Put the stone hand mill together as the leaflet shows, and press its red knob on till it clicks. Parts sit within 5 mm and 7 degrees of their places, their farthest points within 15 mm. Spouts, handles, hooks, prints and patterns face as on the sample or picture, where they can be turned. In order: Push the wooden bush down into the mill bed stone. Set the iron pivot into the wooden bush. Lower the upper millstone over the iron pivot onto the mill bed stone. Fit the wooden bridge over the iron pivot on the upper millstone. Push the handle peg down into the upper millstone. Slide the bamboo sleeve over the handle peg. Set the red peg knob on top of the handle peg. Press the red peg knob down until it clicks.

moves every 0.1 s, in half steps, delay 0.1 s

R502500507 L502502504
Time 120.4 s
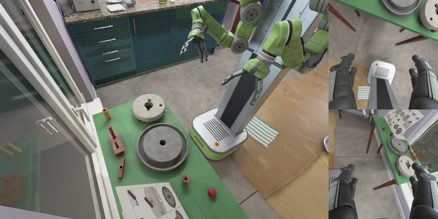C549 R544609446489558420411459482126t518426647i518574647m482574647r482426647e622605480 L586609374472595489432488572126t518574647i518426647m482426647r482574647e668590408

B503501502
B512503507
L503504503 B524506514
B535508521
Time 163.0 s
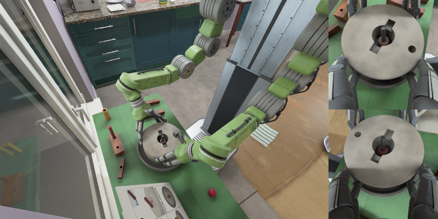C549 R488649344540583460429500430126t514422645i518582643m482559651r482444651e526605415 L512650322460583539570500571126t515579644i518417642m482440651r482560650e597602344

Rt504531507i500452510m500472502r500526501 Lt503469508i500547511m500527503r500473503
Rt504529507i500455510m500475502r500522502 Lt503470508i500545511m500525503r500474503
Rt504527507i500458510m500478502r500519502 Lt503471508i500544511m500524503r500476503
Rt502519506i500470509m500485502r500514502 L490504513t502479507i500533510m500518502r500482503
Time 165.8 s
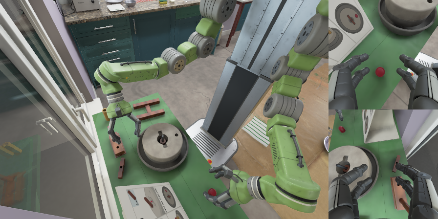C549 R462631324519578441405500469060t518460647i518536647m482536647r482464647e512593406 L549648284445581522537500593068t518545647i518461647m482462646r482538647e613602341

R474520447494536499500t500507499i500486497m500487498r500515497e503510490 L509514488499494498500i500496500e501508494
R481540452496536501500t500502500i500499500m500499500r500501500 L499506498499498498500t500497500
R486566458496536501500t500505499i500495499m500494499r500505499
R490576465496532501500t500501500i500506501m500504501r500494501 L500500503m500499500
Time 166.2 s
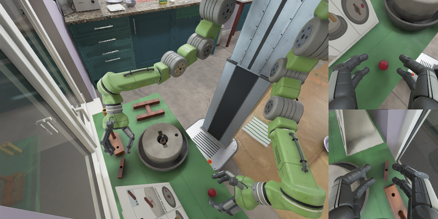C549 R456639313504576436400501494049t518465646i518530646m482531646r482470646e514596403 L550650282445581520534500594070t518543647i518457647m482458647r482542647e613603341

R495572471496526501500
R500552477497516502500
R501530484m500502500
R500514493498502501500
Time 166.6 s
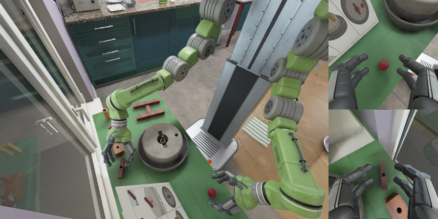C549 R455650308496575434400500506052t518466646i518534646m482533647r482466647e515599401 L550651282445581520534500594070t518543647i518457647m482457647r482542647e613603341

hold
hold
hold
hold
hold
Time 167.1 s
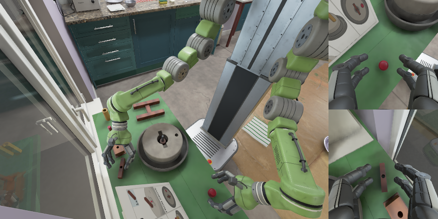C549 R455651307496575434400500507052t518466646i518534646m482534647r482466647e515599401 L550651282445581520535500594070t518543647i518457647m482457647r482542647e613603341

hold
L500498503
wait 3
R502504499t500505500i500495500m500494500r500506500
R502510493t500511500i500489500m500489500r500511500
R501518489t500511500i500488500m500488500r500512500
R500524487t500511500i500488500m500488500r500512500
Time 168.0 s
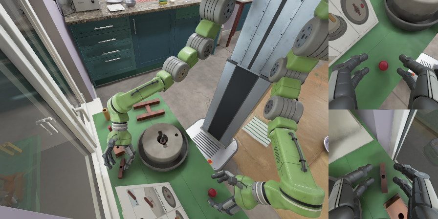C549 R455652306496575434400500507043t518471646i518529647m482529647r482471647e515599400 L550651282445581520535500594070t518543647i518457647m482457647r482542647e613603341

R500524490t500511500i500488500m500488500r500512500
R500516497t500511500i500489500m500489500r500511500
R501508502t500504499i500493498m500493498r500507498
Rt500512495i500481491m500480491r500520491
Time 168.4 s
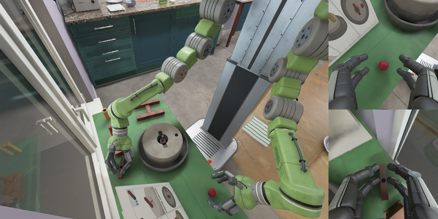C549 R455657304496575434400500507011t518487646i518514647m482515647r482485647e514599398 L550651282445581520535500594070t518543647i518457647m482457647r482542647e613603341

Rt500521488i500469481m500466480r500534480
Rt500525485i500466476m500459472r500541472
Rt500519488i500474482m500462475r500538475
Rt500512493i500483490m500470483r500530483
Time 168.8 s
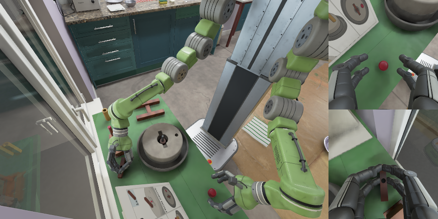C549 R455658304496575434400500507000t518493643i518503641m482512646r482487646e514599398 L550651282445581520535500594070t518543647i518457647m482457647r482542647e613603341

Rt500505497i500493496m500479490r500521490
Rt500498500i500502501m500488495r500512495
Rt500492502i500511504m500497499r500503499
hold
Rt500500499i500501500m500489496r500511496
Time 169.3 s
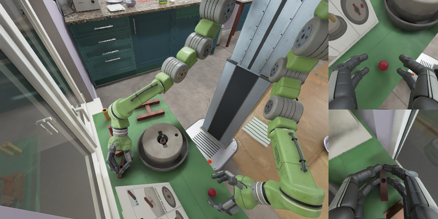C549 R455658304496575434400500507009t518486645i518511644m482514646r482486646e514599398 L550651282445581520535500594070t518543647i518457647m482457647r482542647e613603341

Rt500516493i500479489m500473486r500528486
Rt500526485i500465476m500460473r500540473
Rt500521488m500459472r500541472
Rt500513493i500481488m500467480r500533480
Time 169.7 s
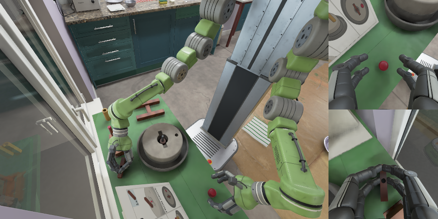C549 R455658304496575434400500507000t518493642i518503640m482513645r482487646e514599398 L550651282445581520535500594070t518543647i518457647m482457647r482542647e613603341

Rt500506496i500490494m500475487r500525487
Rt500499500i500499500m500484493r500516493
Rt500493502i500508504m500494498r500506498
Rt500491503i500512505m500497499r500503499
Rt500496502i500506503m500493498r500507498
Rt500512495i500484491m500476488r500524488
